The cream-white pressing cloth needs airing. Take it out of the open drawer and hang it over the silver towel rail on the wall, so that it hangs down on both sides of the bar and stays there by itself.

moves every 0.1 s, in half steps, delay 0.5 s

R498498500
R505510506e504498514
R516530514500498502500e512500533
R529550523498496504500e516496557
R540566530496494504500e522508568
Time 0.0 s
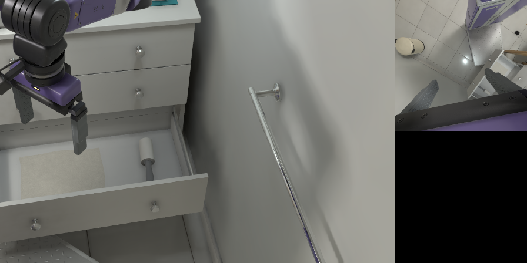C549 R455709423500600500415500552110e481677496

R544576537496494504500e527536565
R545580539499494506500
R543580541499494506500
R541580544497494506500
R541580546497494506500
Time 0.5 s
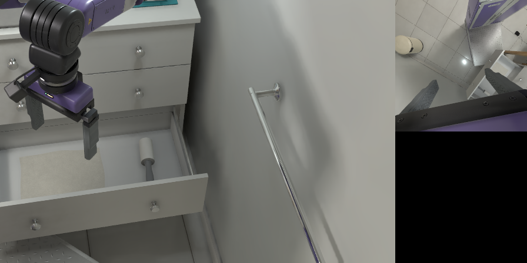C549 R461720428498600499413498550110e484678507

R542578548496494504500
R538578550496494504500
R536578550496494504500
R536576552498494504500
R534576555498494504493
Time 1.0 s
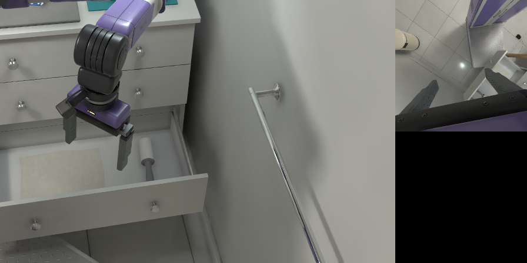C549 R472741438492600497411495545110e490690520

R532578555496492504500
R533576557496492504489e483562568
R531574559496494502500e479560565
R527576561496494502494
R525576564496494504500
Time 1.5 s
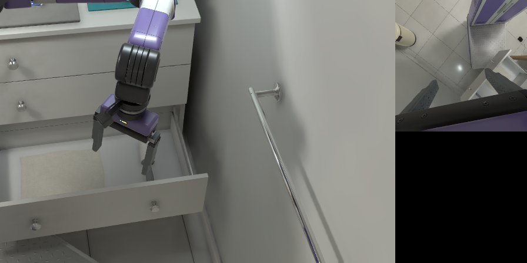C549 R483763452488599493409491541110e491706539

R525574564498494504494
R521572564498492502500
R519572566496492502494
R518572568496492502500
R516572569498494502494
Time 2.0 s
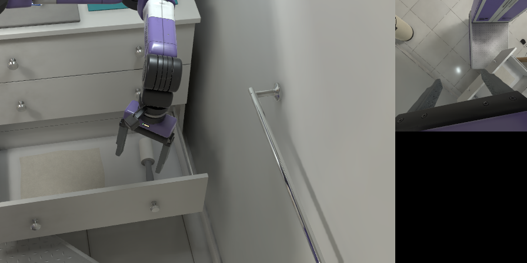C549 R493787470484598488407489534092e484725561

R512572569498494502500
R510572571498492502496
R506570572498492502500e452540542
R502570572498492502500e452540538
R500568572498492502500e452534536
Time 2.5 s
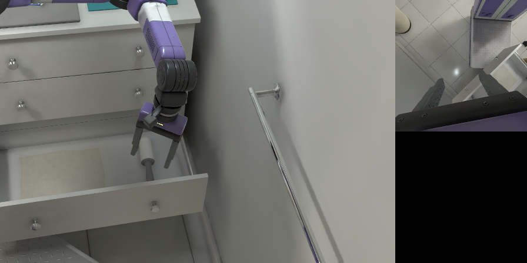C549 R498806487482597484405487529074e476735573

R496568573500492502500
R494566571500492500500
R492564569500492500500
R488552558500494500500
R491536541500496500500
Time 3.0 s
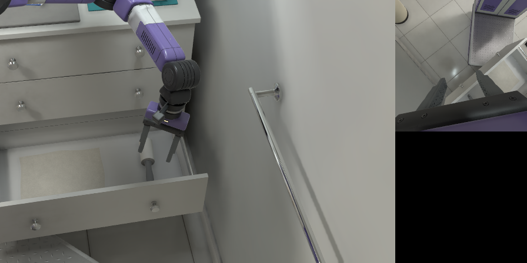C549 R500826506480596481404485522070e464746585

R494520523
R497506508502498500500
hold
hold
hold
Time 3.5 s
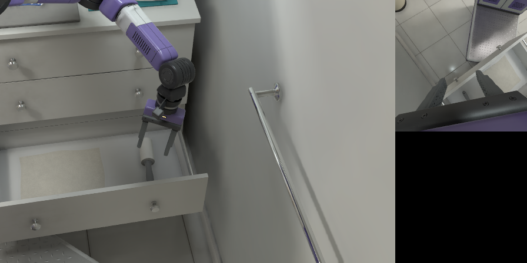C549 R498843524481596479403484516070e451753593

hold
hold
R500496498
hold
R498496498
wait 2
Re494510499
Re481534492
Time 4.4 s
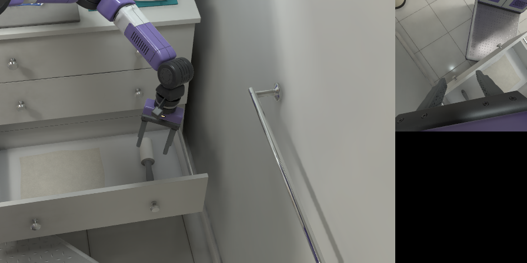C549 R498845526481596479402484515070e450753594

Re470554483
Re465562478
R500498500e467560474
R500498498e468560467
Re470558463
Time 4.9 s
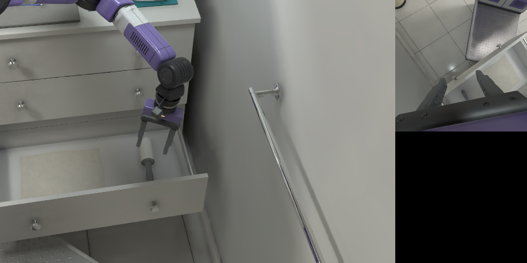C549 R498845526481596479402484515070e448757593

Re471554459
Re473550457
Re477548454
Re479546452
Re486532463
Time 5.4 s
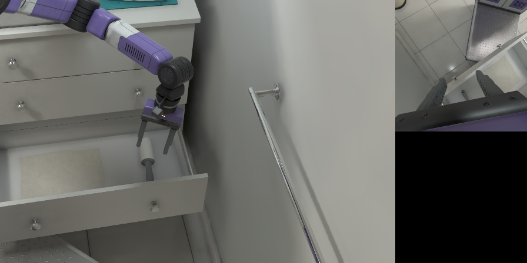C549 R498845526481596479402484515070e440770587

hold
hold
R498500502
R493516513e491496511
R489536525500496500500e484494522
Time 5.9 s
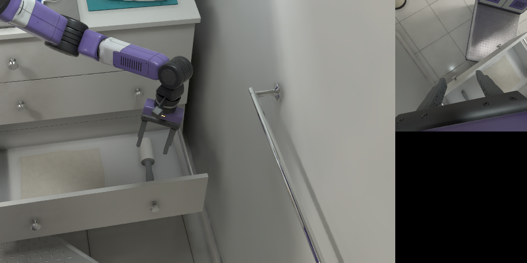C549 R498845526481596479402484515070e433784575

R484558540500494500500
R481574550500494500500
R480582553500492500500
R480582555500492500500
R482584552500492500500e477512493
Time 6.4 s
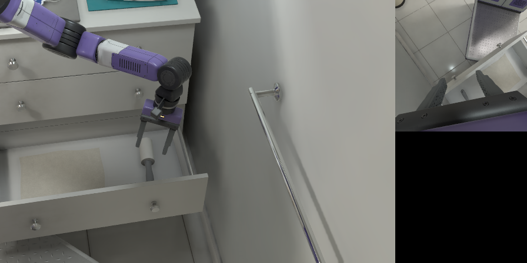C549 R497848528481596479402484514070e432785574

R481584550500492500500e483512488
R478584551500494500500e487510489
R478582551500494500500e491508491
R476582551500492498500e495508491
R472582551500492498500e499508490
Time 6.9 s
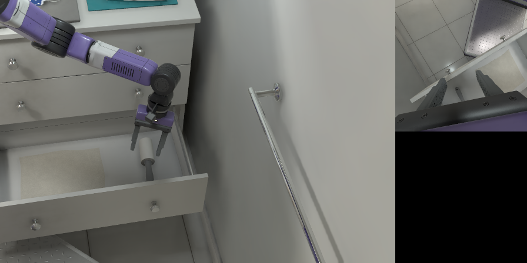C549 R492872543482596477402483507070e422788576

R465582548502492498500
R461580545504492498500
R455576545506492497500
R447572544508492495500
R436566541509492495500
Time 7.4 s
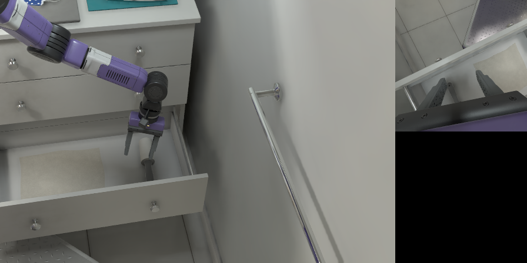C549 R486893556484595475401483501070e421790574

R430560536511492495500
R429546528513492494500
R432532520513494494500e423522478
R441520515511496495500e425520474
R449512510511496495500e433514477
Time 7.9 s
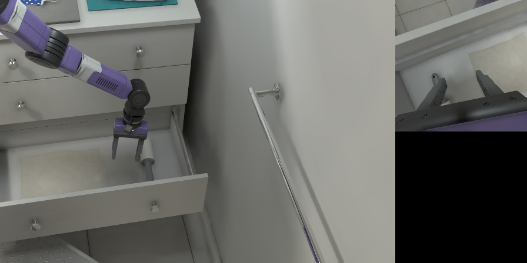C549 R471917570488597478401486492070e418793569

R452506505511496495500e437508481
R454504503510496497500e442506482
R454502503510496497500
R454500503510498497500
R458498503510498497500
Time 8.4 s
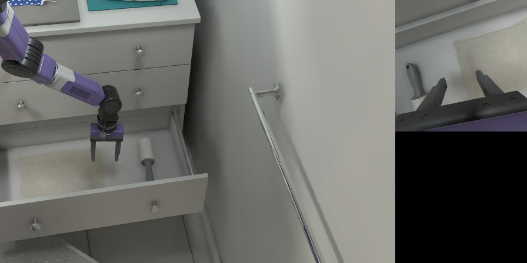C549 R455926575494599487401493486070e403797565

R464496500508498497500
R478496498504498498500
hold
hold
hold
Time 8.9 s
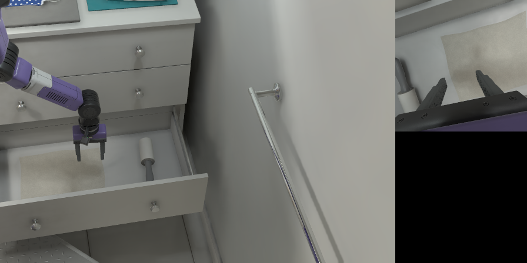C549 R441927576499600498402499482070e383798561

hold
hold
R500500500
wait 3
R500502500
R500514500e501518494
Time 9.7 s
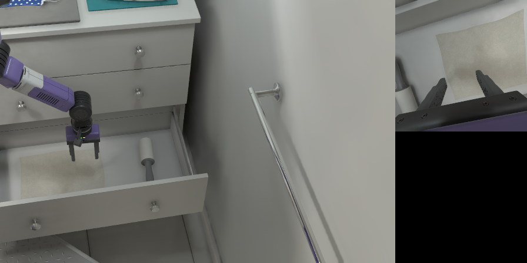C549 R439926576500600500402500481070e380798561

R500530500e499534494
R500542500e504544498
R500548502e508544499
R500546500e508544499
R502540498e502540500
R502534500e498540500
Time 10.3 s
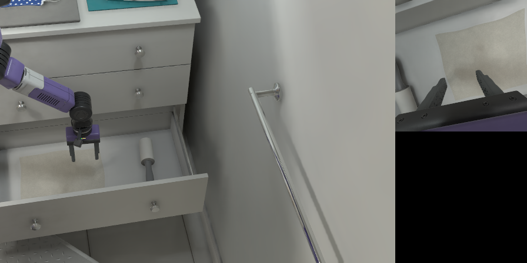C549 R439929576500600500402500481070e381801560

R500532500e494540501
R498524500e488536503
Re492518503
hold
R500498500
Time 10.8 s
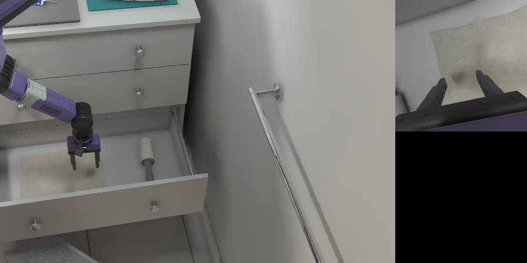C549 R439942576500600500402500481070e382813560

hold
hold
R509512505500498500500
R515528510
R513536507500498500500
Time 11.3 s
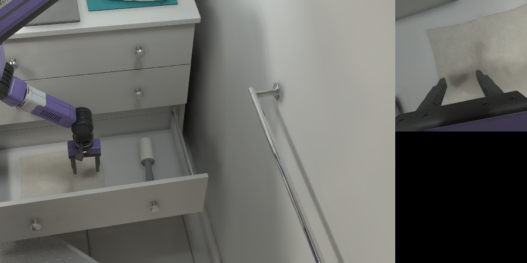C549 R439946576500600500402500481070e380817561

R506538503
R502530502e538504502
R502520500e527500509
R500514502
R500510500
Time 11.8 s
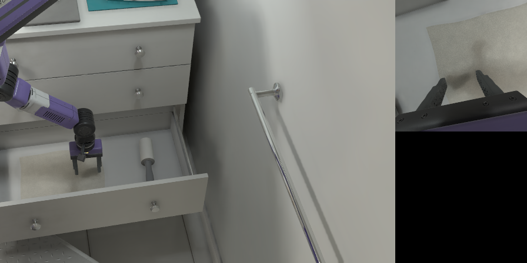C549 R440949577500600500402500480070e385818560

R498510498
hold
hold
R500508498500500500490
R500506496500500500490
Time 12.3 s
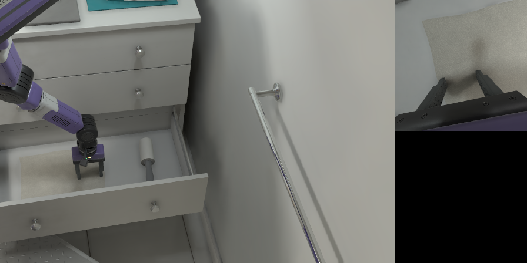C549 R441957578500600500402500479070e395819560

R500506496500500500490
R499506494500500502490
R497506494500500500490
R497506492500500500490
R497506492500500502490
R499506492500500500490
R497506492500500500490
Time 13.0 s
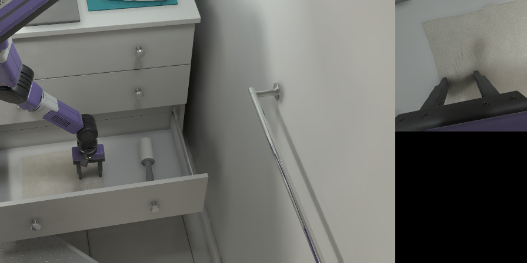C549 R441957578501600500402500479060e394819560

R497506492500500502490
R499506492498500502490
R499506492498500500490
R497506492500500500490
R495506494500500502491
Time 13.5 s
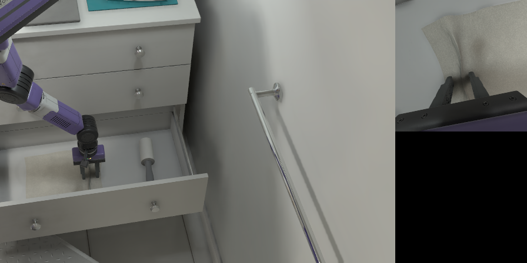C549 R442957577501600500402501479032e394820559

R495504494500502502493
R495502494500502502494
R498502496
R498502496498500500500
hold
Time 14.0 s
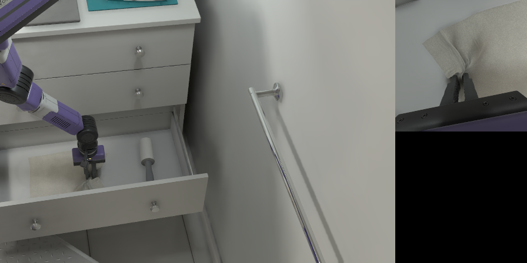C549 R442957577501600500402501479012e394820559

hold
hold
hold
R498498496
R498490496e506490495
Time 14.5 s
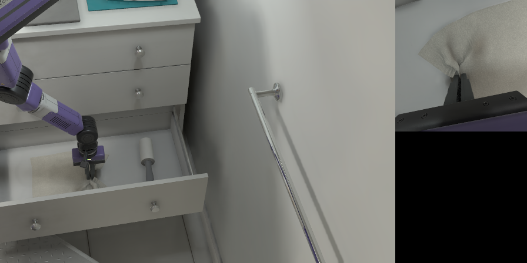C549 R442957577500600500402500480004e394820559

R500476498500500500495e508474495
R500462498e504462498
R500450500e494458503
R500444500e486456504
R500448500e490456503
R500454500e498458500
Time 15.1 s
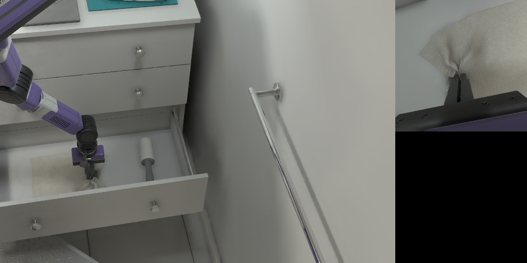C549 R441955576500600500402500480003e394819559

R500458500e502458500
R500458498e502460500
R500458500e502460500
R498456500e500460500
R500456498e500458500
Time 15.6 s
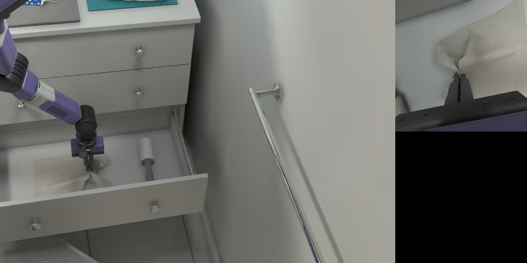C549 R442942576500600500402500480002e392807559

R500458500e502458500
R500460500e504460500
R500458498e502460500
R500464498e510460497
R500474500e518466496
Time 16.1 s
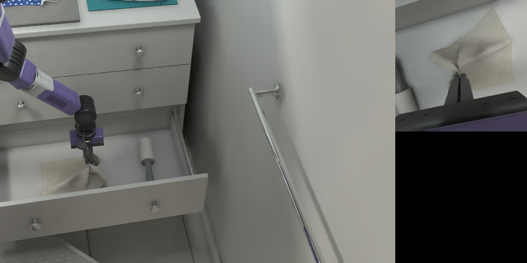C549 R441929576500600500402500480002e392793559

hold
R500496500
hold
hold
hold
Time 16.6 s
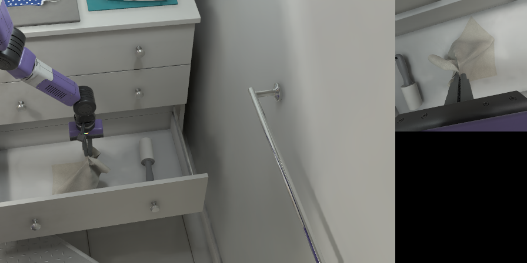C549 R441920576500600500402500480002e393784559

hold
hold
hold
hold
hold
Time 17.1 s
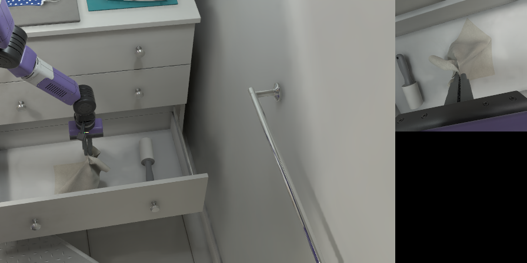C549 R441920576500600500402500480002e394782559

hold
hold
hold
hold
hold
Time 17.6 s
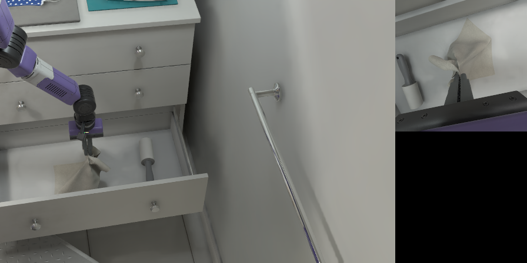C549 R441920576500600500402500480002e394782559

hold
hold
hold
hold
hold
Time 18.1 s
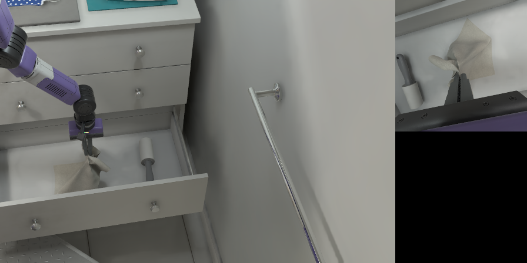C549 R441920576500600500402500480002e394782559

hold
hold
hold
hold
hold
R512476499
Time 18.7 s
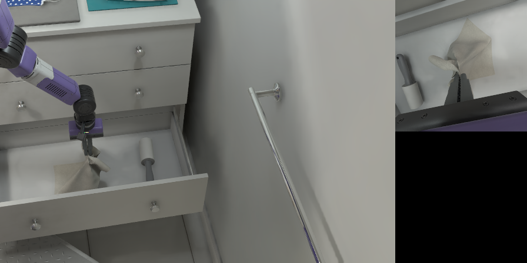C549 R441920576500600500402500480002e394782559

R526450497500500498500
R542432495500500496500
R557422492497498494500
R567416486497498492500e477492513
R569414484499500490500e481494508
R568412482499500490500e487496508
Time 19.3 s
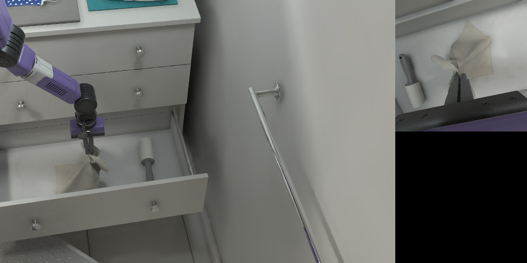C549 R444914576501600500402501480002e390782560

R566412481499500490500e493496507
R564412477499500490500e498498504
R564410475499500490500e502500502
R561410471499500490500e504502502
R559410469501500490500e508502499
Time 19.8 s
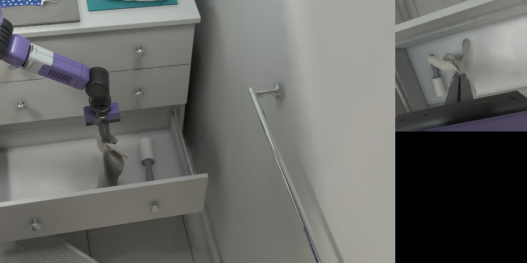C549 R460894573508600499402507479002e384780564

R557408467501500490500e509502495
R553408466501500490500e513504490
R550408464501498490500e517500508
R548408464501498490500e522494520
R546408463501500490500e524496513
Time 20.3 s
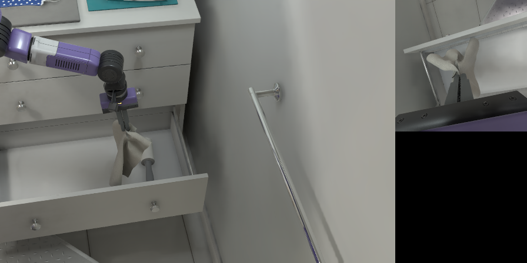C549 R477870567517599498404516479002e383779565

R544406461501500488500e529492521
R544406459501500488500e534494520
R542406459501500490500e544486531
R539406455501500490500e551476545
R537406456501500488500e558470548
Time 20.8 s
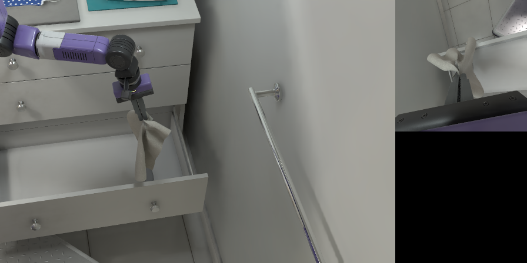C549 R491845557526597499406525478002e388779566

R535406454501500488500e567462555
R535404454503500488500e579448562
R535404452503500488500e591436560
R533406452501500488500e597426554
R531406450501500488500e604416547
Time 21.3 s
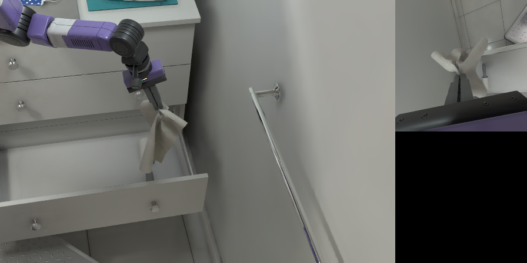C549 R502819546535594500409534478002e399776574

R529406451503500490500e609406536
R528406449503500490500e609396524
R528406447501500488500e608386512
R528408447503500488500e605378502
R528408447503500488500e595386485
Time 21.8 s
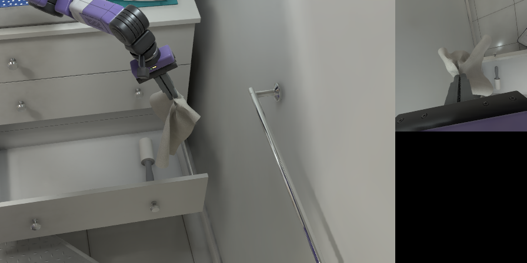C549 R512790531546589503414546479002e428755591

R526408445503500490500e585392472
R526408445503498490500e579388465
R528408443503498488500e570386458
R528408443503500488500e559388449
R528408443505500487500
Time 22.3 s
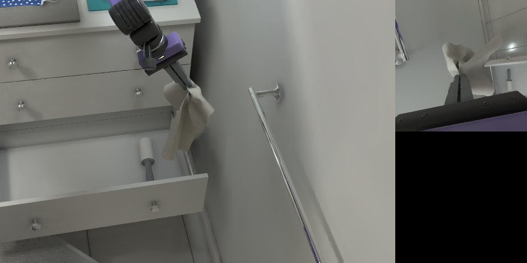C549 R520765517555583505419555480002e458724593

R528408441504500485500
R529412438502498486500e535400434
R532412440505498487500e527394437
R533412438505500487500e518402432
R537416437504500485500e514420430
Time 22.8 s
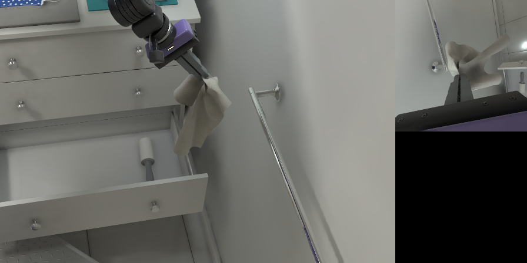C549 R528740501564576509426564481002e476695580

R541416437504500483500
R543420437504500485500
R549424436506498485500
R555428435506498483500
R563436437506500481500
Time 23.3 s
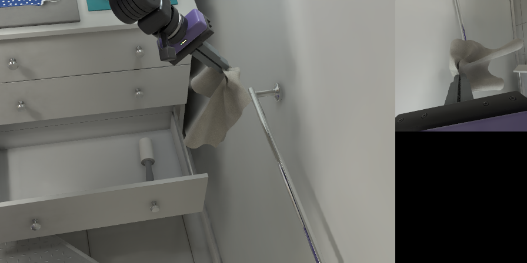C549 R536719486572569512433573483002e483675565

R572444440506500481500
R582456444504500483500
R589468450504500483500
R594484459504500483500
R589496468504500485500
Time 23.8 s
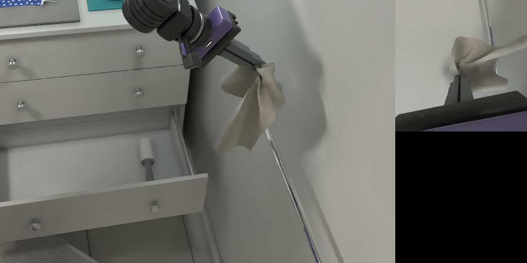C549 R551699468580558516444582486002e486662543

R570502480505500489500
R549504488503502492500
R524504497
R506502501
hold
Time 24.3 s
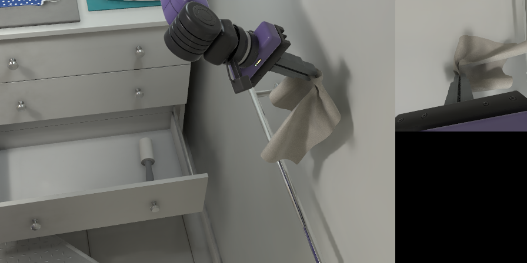C549 R575691454587545520456589489002e487661523

hold
hold
hold
R494496503
hold
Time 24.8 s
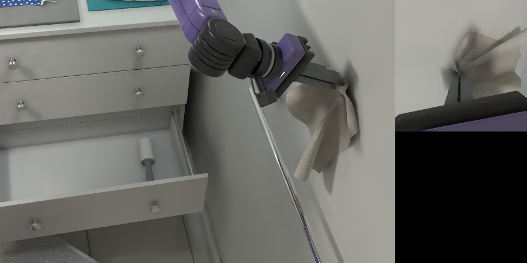C549 R584692452589541520460591491002e488665515

hold
R496496502
hold
hold
hold
